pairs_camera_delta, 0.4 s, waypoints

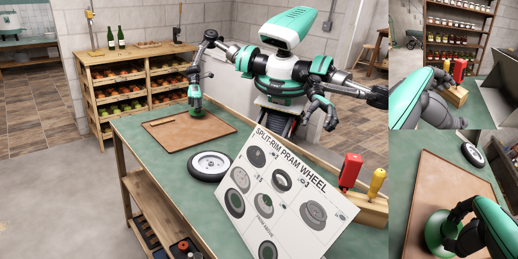R 18 -116 1576, -1 88 47, 10 47 -88, 33, tips 15 22 124, 24 69 126, 6 70 125, -10 40 63, -21 39 56. L 453 -20 1036, -49 84 -22, -60 -14 79, 68, tips 15 -5 125, 21 -88 126, 4 -88 125, -13 -89 122, -27 -87 110. Base. Camera 1523, 0 -88 -48

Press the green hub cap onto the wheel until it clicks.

R: position x=+1 y=-45 z=-25 grip=-15 thumb thumb_x=+2 thumb_y=+19 thumb_z=-5 index index_x=-2 index_y=-12 index_z=-3 middle middle_x=+0 middle_y=-7 middle_z=-2 ring ring_x=+0 ring_y=+0 ring_z=-4 little little_x=+0 little_y=+0 little_z=-3 | L: position x=+1 y=+0 z=+0 rotation rx=+0.0 ry=-0.1 rz=+0.0 grip=-1 thumb thumb_x=+0 thumb_y=+0 thumb_z=+0 index index_x=+0 index_y=+0 index_z=+0 ring ring_x=+0 ring_y=+0 ring_z=+0 little little_x=-1 little_y=-4 little_z=-1 | base forward=+0 left=+0 turn_left=+0.0
